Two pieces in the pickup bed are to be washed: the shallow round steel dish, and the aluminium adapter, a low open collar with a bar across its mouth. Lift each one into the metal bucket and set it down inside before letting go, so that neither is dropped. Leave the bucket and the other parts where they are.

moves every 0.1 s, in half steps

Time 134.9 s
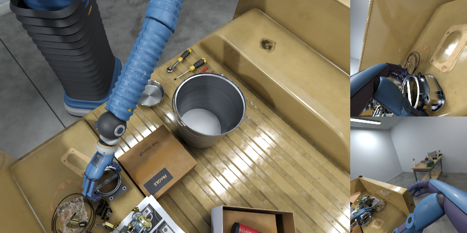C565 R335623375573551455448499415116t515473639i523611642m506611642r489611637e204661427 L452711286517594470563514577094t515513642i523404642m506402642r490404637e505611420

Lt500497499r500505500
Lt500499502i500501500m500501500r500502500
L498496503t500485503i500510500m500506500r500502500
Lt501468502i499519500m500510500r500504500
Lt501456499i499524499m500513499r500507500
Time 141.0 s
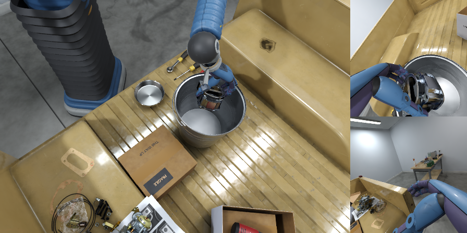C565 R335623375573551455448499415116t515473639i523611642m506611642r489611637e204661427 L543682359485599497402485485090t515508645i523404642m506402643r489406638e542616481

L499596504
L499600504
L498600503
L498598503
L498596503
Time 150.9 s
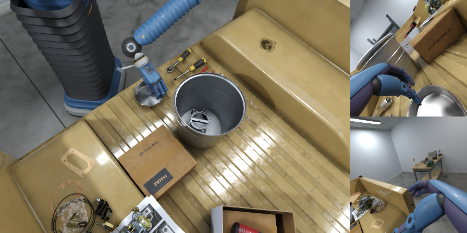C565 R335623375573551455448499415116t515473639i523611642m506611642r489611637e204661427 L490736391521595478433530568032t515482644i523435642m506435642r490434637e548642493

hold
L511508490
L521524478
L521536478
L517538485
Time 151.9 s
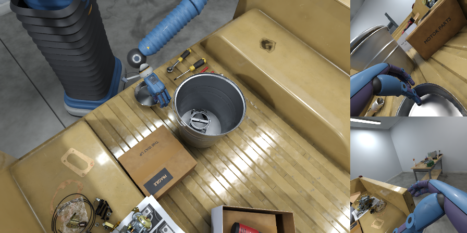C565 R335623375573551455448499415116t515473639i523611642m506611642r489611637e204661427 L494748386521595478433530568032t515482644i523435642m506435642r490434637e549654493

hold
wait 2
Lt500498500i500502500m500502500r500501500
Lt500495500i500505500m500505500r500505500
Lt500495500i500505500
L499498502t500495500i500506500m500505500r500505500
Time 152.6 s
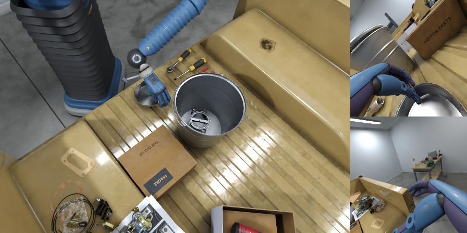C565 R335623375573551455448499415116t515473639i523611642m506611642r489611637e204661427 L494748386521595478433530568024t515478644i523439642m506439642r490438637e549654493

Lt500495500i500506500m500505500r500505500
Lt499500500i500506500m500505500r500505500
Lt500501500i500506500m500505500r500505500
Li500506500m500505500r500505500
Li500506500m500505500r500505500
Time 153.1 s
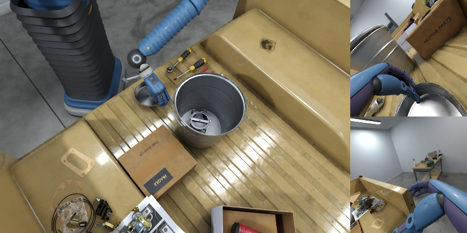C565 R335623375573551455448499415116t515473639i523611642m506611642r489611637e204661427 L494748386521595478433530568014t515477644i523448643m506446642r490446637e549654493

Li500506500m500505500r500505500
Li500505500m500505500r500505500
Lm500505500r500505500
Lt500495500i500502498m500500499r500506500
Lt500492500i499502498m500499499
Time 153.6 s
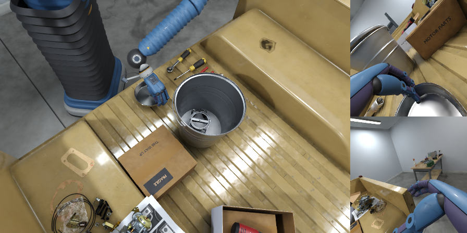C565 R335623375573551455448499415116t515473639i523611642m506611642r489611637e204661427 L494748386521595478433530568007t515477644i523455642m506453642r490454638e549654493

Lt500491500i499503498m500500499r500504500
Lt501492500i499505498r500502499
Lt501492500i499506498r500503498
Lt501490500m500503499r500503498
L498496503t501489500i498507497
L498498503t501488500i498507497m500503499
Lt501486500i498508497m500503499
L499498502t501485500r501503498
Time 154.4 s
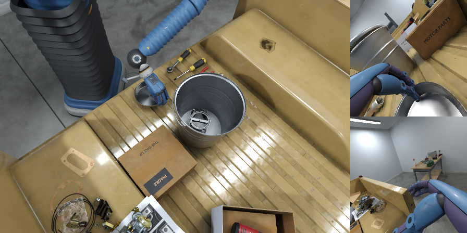C565 R335623375573551455448499415116t515473639i523611642m506611642r489611637e204661427 L494748386520595478433530568003t515473645i523456642m506453642r489456638e549654493

L499500502t501484500i498509496m500504499r501504498
Lt501483499m500504498
L499502502t501482499i497510495r500503498
Lt502481499
Lt502480499i496511495m499504498r500504498
Lt502479499i497511494
L502502501502500501500t502478498i497512493m500505497r501504498
L503498499511500509500t503476498
L504492498520500518500
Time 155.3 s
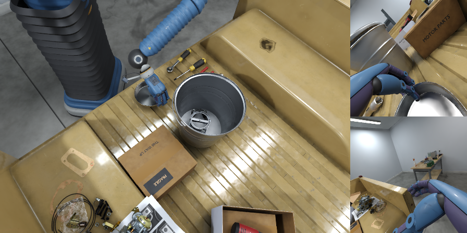C565 R335623375573551455448499415116t515473639i523611642m506611642r489611637e204661427 L494749386516597484432523570001t515472644i524456642m506454641r490456637e549653493

L504482498520500520500t502475498i495513493m499506497
L502468497517500518500t502474498i495514493
L501454498513500513500t503472497i495516492m499507497
L500446500507500507500t504471496i497517492m500507497
L500432500502500504500t503471495i494518490m500508496
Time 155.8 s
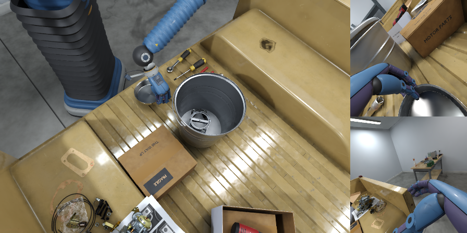C565 R335623375573551455448499415116t515473639i523611642m506611642r489611637e204661427 L494740386504600496430506571000t515469645i523455643m506454642r490457637e548640494

L499418502e491430503
L499404502502496501500t503470495i494522487m499510494e490428505
L499396502502490501500e491436511
L499392502501486503500t503468495i492522487r500503499e490448512
L498392503502484504500t504467495i492523487m500511494e490456512
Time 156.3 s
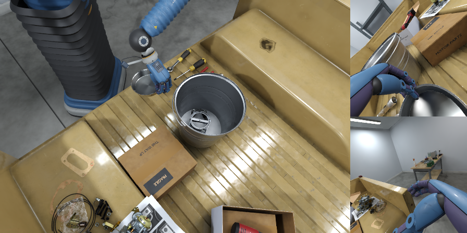C565 R335623375573551455448499415116t515473639i523611642m506611642r489611637e204661428 L494716386503600496425505566000t515468644i525455643m505454642r490457637e546622496

L499388502503482502500t504466494i491523486e492462512
L499388502503482502500t504465493i491524485r501504498e491470506
L500386500503482502500t504464493i492525484m499512493e493472507
L500384500501480503500t504463492i491525484e492472505
L507386497501480503500t505461492e491470503
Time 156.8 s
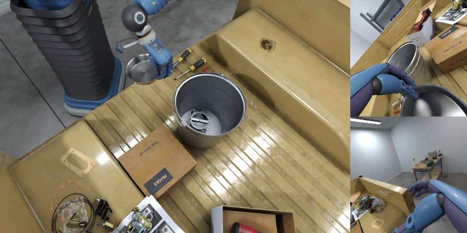C565 R335623375573551455448499415116t515473639i523611642m506611642r489611637e204661427 L495688386502600498415503552000t515468644i524455643m508454642r490458637e543611500

L517390492503482502500e490468501
L542408480503486502500e491476499
L565428466502488501500i491526483m497513492r500503499e494484498
L579458459501492503500e497496493
L586482456
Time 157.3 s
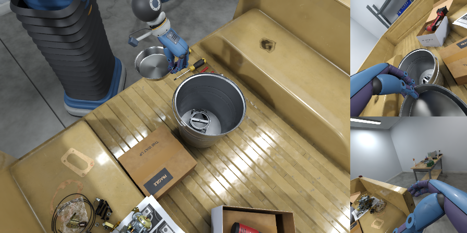C565 R335623375573551455448499415116t515473639i523611642m506611642r489611637e204661427 L509670378500600499410500543000t515468645i524455643m504454642r490458637e541605501

L586492456500496500500
L584498459500494500500
L578498460
L574496463500496500500e501510477
L571494465e499504476
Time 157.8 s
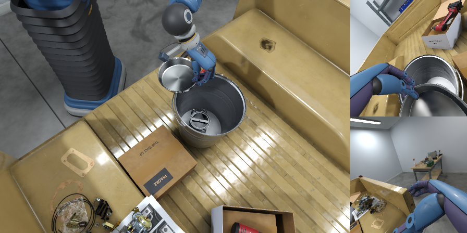C565 R335623375573551455448499415116t515473639i523611642m506611642r489611637e204661427 L531671366500600500408500539000t514468645i524455643m504454642r490458637e542609497

L566496464500496500500e499504473
L564496468e499504473
L560498470500496500500t506462492i491527483e497502472
L556494472e496500473
L553494473e494498472
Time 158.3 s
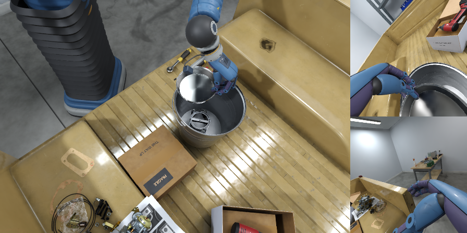C565 R335623375573551455448499415116t515473639i523611642m506611642r489611637e204661428 L547671357500600500407500537000t514468644i523455643m504455642r490458637e541609491

L550494475497498501500e494496472
L543492478
L526492489500498500500
hold
L498494503i491528482r500502499
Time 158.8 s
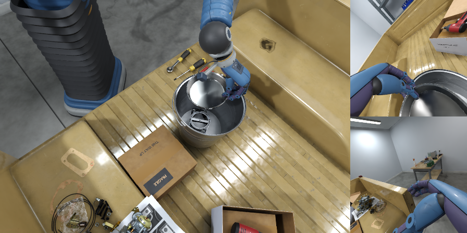C565 R335623375573551455448499415116t515473639i523611642m506611642r489611637e204661428 L555671353500600500407500536000t514468644i523455643m504455642r490458637e540608487

hold
hold
hold
L498528503
L495564504
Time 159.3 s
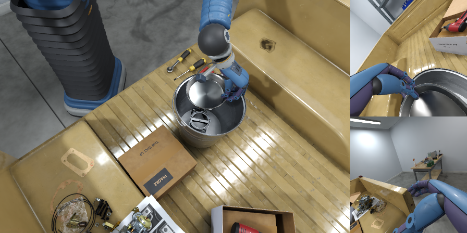C565 R335623375573551455448499415116t515473639i523611642m506611642r489611637e204661428 L555676353500600500407500536000t514468644i524455643m504455642r490458637e541609486

L497592505
L496596502499500502500
L498604503
L498604503
L497604505i491528481m501513492r500502500e500526471
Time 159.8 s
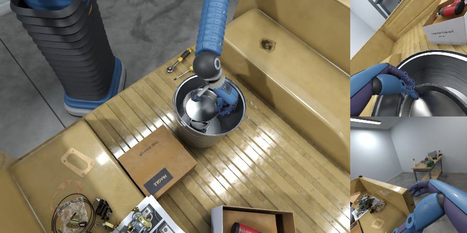C565 R335623375573551455448499415116t515473639i523611642m506611642r489611637e204661428 L555704353500600500407500536000t515468644i524455643m504455642r490458637e543619484

L498600503e497520467
L498596503e497522465
L498588503e495518463
L497574505
L498552503
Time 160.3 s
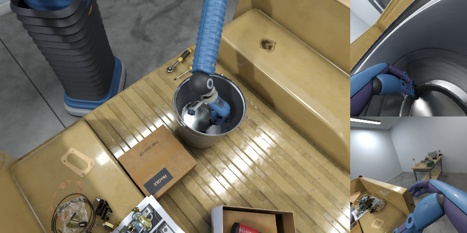C565 R335623375573551455448499415116t515473639i523611642m506611642r489611637e204661428 L555728353500600500407500536000t515468644i523455643m507455642r490458638e543624477

L498524503
L498504503
hold
hold
hold
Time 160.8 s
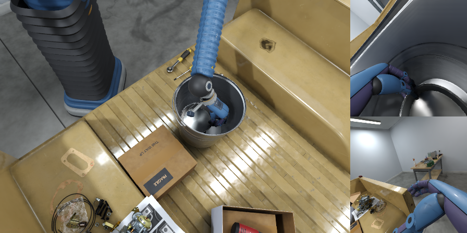C565 R335623375573551455448499415116t515473639i523611642m506611642r489611637e204661428 L554731353500600499407500536000t515468644i523455643m507455642r490458638e542625475

hold
hold
L498496503
L498500503
L498502503
L499502502
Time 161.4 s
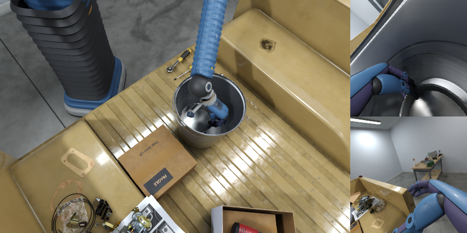C565 R335623375573551455448499415116t515473639i523611642m506611642r489611637e204661428 L554732353500600500407500536000t515468644i523455643m507455642r490458638e542625475

L499502502t507461492i491529480r500503499
L498502503
L499502504
L499504504
L498504503
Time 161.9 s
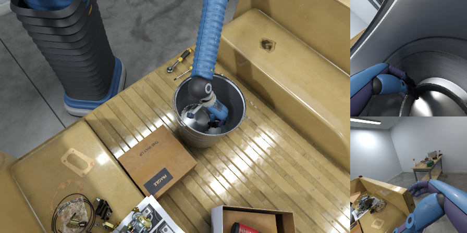C565 R335623375573551455448499415116t515473639i523611642m506611642r489611637e204661428 L555734353500600500407500536000t515468644i523456643m507455642r489458638e542625474

L498504503
L499504502
L498492503
hold
hold
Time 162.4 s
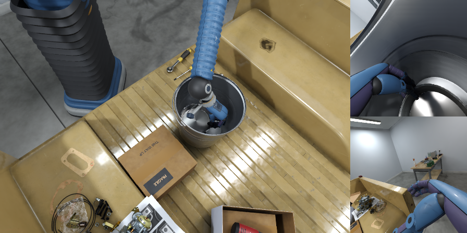C565 R335623375573551455448499415116t515473639i523611642m506611642r489611637e204661428 L554735353499600499407499536000t515468644i523456643m507455642r489458639e542626474

hold
hold
hold
Lt504476497i494518490m499508495r501502499
Lt501496500i499503499m500501499r500501500
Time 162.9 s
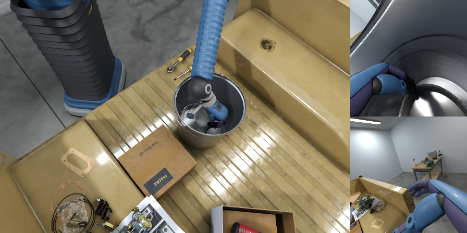C565 R335623375573551455448499415116t515473639i523611642m506611642r489611637e204661428 L554735353499600500407500536000t515469644i525456643m507454642r489458639e542626474

Lt500501500i499500500m500499500r500499500
Li499499500
Lt500501500i499499499m500500499r500499499
Lm500499499r500499500
Lt500504500i500497499m500496499r500496500
Lt500506500i500492499m500491499r500492499
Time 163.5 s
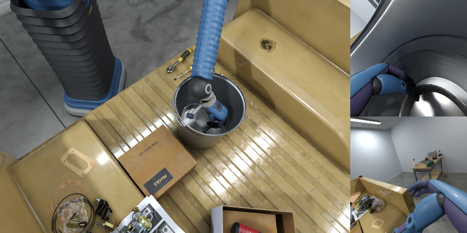C565 R335623375573551455448499415116t515473639i523611642m506611642r489611637e204661428 L554735353499600500407499536007t515473644i523452642m507450641r489454639e542625474

Li500490499m499492500r500491499
Lt500502500i500493500m499496501r500491499
Lt500499500i500498501r500495500
Lt500498500
Lt500497500
hold
Lt500498500
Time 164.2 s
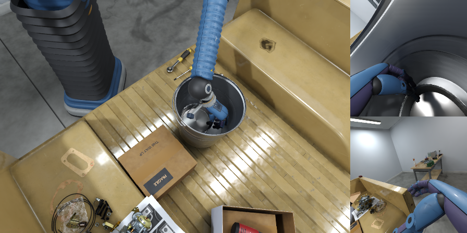C565 R335623375573551455448499415116t515473639i523611642m506611642r489611637e204661428 L554735353499600500407499536014t515473644i523444643m506444642r489444638e542625474

Lt500501500i500499500m500499500r500498500
L499472502t500505500i500495500m500495500r500495500
L498444503t500508500i500492500m500492500r500492500
L494420506t500510500i500490500m500490500r500490500
L488412507t500511500i500489500m500489500r500489500
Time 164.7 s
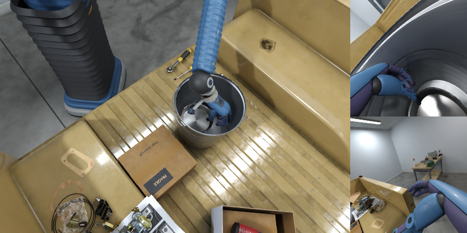C565 R335623375573551455448499415116t515473639i523611642m506611642r489611637e204661428 L554723354499600499407500536032t515482644i523435643m506435642r489434638e543625478

L486404507t500512500i500489500m500489500r500489500
L483400508t500512499i500489500m500489500r500489500e498472518
L483394508t500511499i500489500m500489500r500489500e496468517
L485390509t500511498i500489500m500489500r500489500
L486390510t500511498i500489500m500489500r500489500
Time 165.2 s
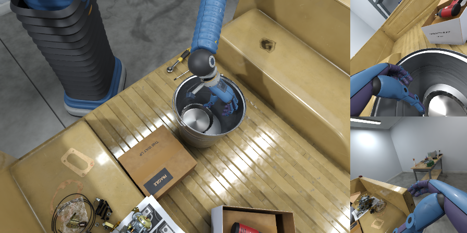C565 R335623375573551455448499415116t515473639i523611642m506611642r489611637e204661428 L550698355499600499407500536068t515500643i523417643m506417642r489416638e544620485

L485390509t500511498i500489500m500490500r500490500
L479392515m500493500r500493500
L472398525501502498500e493462522
L467416533497512493500e490450534
L466438538493522488500e489444550
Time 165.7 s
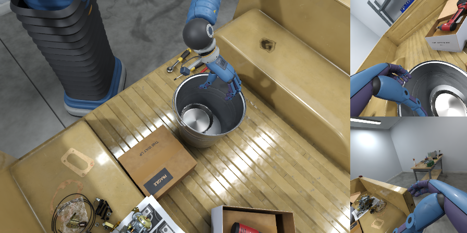C565 R335623375573551455448499415116t515473639i523611642m506611642r489611637e204661428 L544674360503600498409503541086t515509641i523408643m506408642r489407638e542610492

L466454542492528487500e492460559
L463462545492528487500
L461468546490528486500
L460470548491530485500
L457472551491530485500
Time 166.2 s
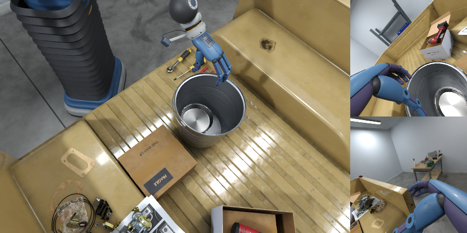C565 R335623375573551455448499415116t515473639i523611642m506611642r489611637e204661427 L535666371514598487424519562086t515509641i523408643m506408642r489407638e540600511

L456472553490530486500
L457472551492530487500e486480572
L461472549492530487500e488490571
L470480535494522491500e492496549
L486490517
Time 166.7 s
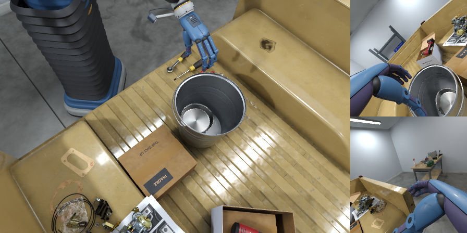C565 R335623375573551455448499415116t515473639i523611642m506611642r489611637e204661427 L527660381520595476443531576086t515509641i523408643m506408642r489407638e536595529

hold
L498496499500500500500
hold
L497494505
hold
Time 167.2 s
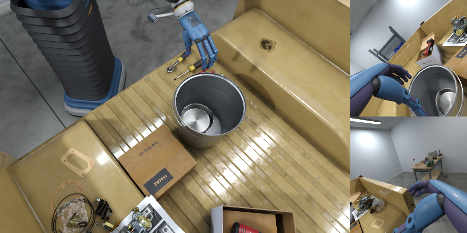C565 R335623375573551455448499415116t515473639i523611642m506611642r489611637e204661427 L527660381520595476443531576086t515509641i523408643m506408642r489407638e536595530

hold
hold
hold
hold
hold
